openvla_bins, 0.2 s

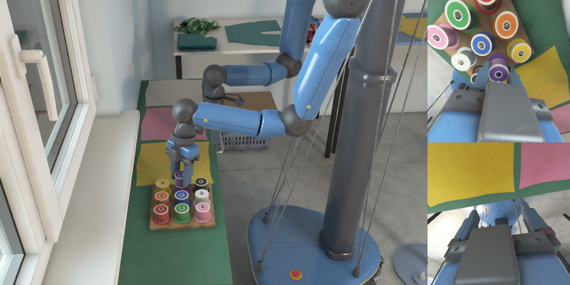R 3 -34 1619, 0 83 55, -7 -55 83, 94. L -101 108 1402, -9 89 45, -75 -36 56, 41. Base. Camera 1682, 0 -83 -55

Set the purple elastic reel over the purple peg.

128 128 128 128 128 128 255 129 132 131 128 128 128 106 128 128 128
